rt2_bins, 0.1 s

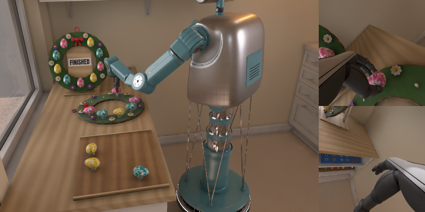R 442 -203 202, 0 0 -100, 100 0 0, 96, tips 15 -12 123, 21 106 124, 4 106 125. L 585 234 65, 0 0 -100, -77 64 0, 32, tips 15 -21 124, 25 -68 125, 7 -67 125. Base. Camera -621 1267 719, 58 -69 -44, -77 -64 -1

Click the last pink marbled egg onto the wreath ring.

0 128 128 128 128 128 128 0 128 128 128 128 128 128 128 128 128 128 128 126 128 128 128 208 128 128 128 128 128 128 128 128 128 128 128 128
